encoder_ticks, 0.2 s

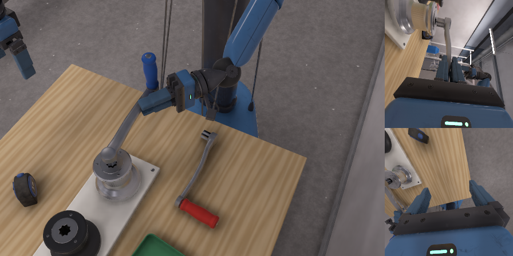R joints -3 27 87 1 -110 -172, 595 -187 261, 6 3 -100, -8 -100 -3, 94. L joints -2 -14 81 125 -37 140, 495 94 172, 86 -52 -1, 1 1 100, 11. Torso joints 832. Base. Camera 893 459 862, -48 -29 -83, -51 86 0
2019,2351,3043,2065,792,86,94,2029,1886,2967,3465,1630,3640,11,832,0,0,2048

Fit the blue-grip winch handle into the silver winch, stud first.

2019,2350,3044,2065,792,86,94,2028,1890,2957,3476,1627,3628,0,832,0,0,2048
